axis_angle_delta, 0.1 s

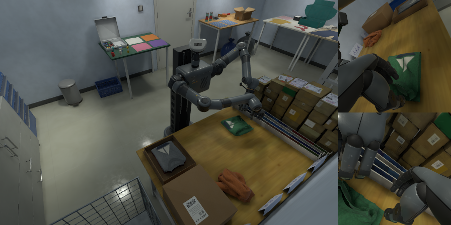R 555 242 125, -1 0 -100, 3 100 0, 38, tips 17 19 123, 26 74 124, 6 74 124, -15 74 121. L 417 255 126, -1 0 -100, -51 86 1, 38, tips 17 -20 124, 26 -74 124, 6 -74 125, -15 -74 121. Base. Camera 1049 -859 1103, -63 38 -68, 52 85 0

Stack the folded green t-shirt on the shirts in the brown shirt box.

right position: 0.3 -0.9 0.5; rotation: -0.01 0.01 1.00 1.0; gripper: 3.8; thumb: 0.0 0.0 0.0; index: 0.0 0.1 0.0; middle: 0.0 0.1 0.0; ring: 0.0 -0.1 0.0
left position: -0.2 -0.6 0.5; rotation: 0.00 0.00 1.00 5.5; gripper: 3.7; thumb: 0.0 0.0 0.0; index: 0.0 0.0 -0.1; middle: 0.0 0.0 0.0; ring: 0.0 0.0 0.0
base: 0.0 0.0 0.0
